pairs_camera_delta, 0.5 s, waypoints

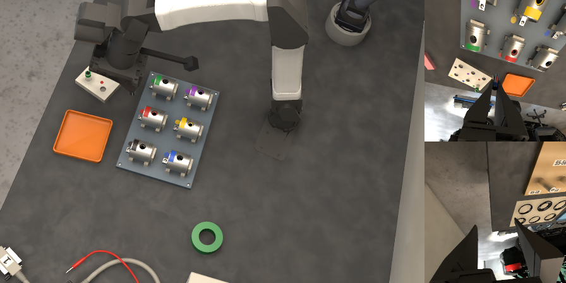R 135 -730 1572, -54 40 74, -6 86 -50, 75. L -159 -111 1264, -32 39 86, -15 88 -45, 11. Camera 1205, 14 -42 -89

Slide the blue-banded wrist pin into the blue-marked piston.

R: position x=+0 y=+0 z=+0 | L: position x=+74 y=+86 z=-30 rotation rx=-1.0 ry=+2.4 rz=-4.4 grip=-10
